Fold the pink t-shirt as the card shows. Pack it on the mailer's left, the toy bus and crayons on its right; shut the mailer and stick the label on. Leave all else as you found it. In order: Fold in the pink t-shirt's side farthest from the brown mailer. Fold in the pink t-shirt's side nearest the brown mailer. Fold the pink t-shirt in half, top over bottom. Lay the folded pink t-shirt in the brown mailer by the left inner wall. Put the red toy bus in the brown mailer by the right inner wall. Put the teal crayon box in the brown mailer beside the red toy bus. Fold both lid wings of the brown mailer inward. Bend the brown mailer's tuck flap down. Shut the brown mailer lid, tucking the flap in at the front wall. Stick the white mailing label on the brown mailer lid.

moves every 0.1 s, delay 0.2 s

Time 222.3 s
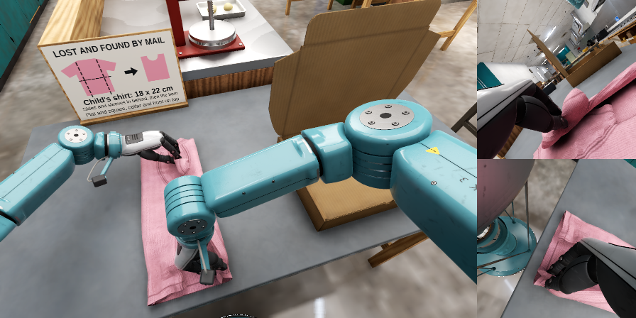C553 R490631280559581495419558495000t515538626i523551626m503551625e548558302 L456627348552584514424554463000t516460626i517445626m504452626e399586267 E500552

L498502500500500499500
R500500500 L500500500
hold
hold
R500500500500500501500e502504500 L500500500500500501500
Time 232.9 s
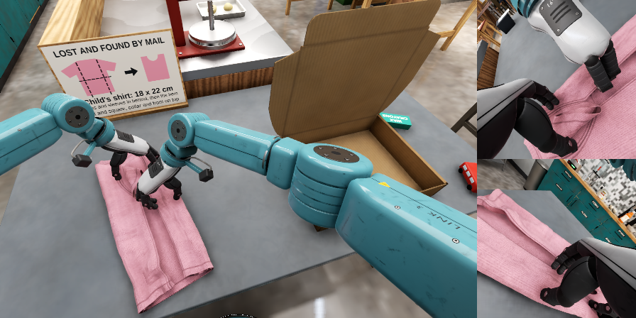C553 R454632319501600500408500461040t515519624i521574625m504574625e531567293 L431628338478596486419474448070t515495624i521411625m504411625e388566272 E500552

R500502500
R500503500
R500503500
R500502500
R500502500
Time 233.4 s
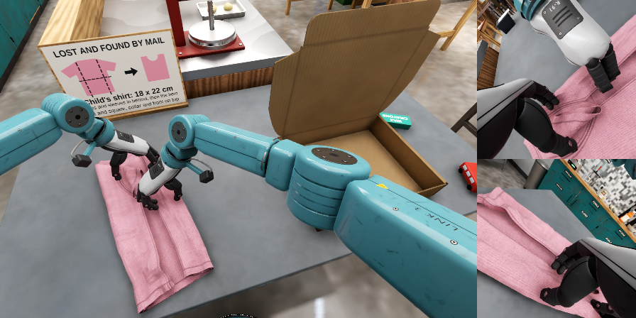C553 R454633319501600500408500461040t515519624i521574625m504574625e530568292 L431628338478596485419474448070t515495624i521411625m504411625e388566272 E500552

R500503500
R500503500
hold
hold
hold
R501503500
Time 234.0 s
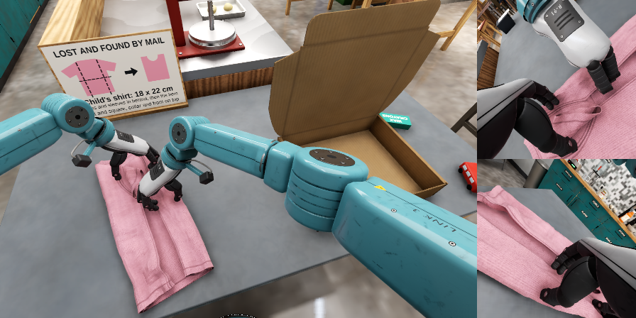C553 R454634319500600500408500461040t515519624i521574625m504574625e530568292 L431628338478596486419474448070t515495624i521411625m504411625e388566272 E500552

Rm500501501
Rm500502501
Rt500501500
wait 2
L497500500
Rm500502501 L493499498
L490499496
L490499495
Rm500503501 L490500496
R500502500 L490500496
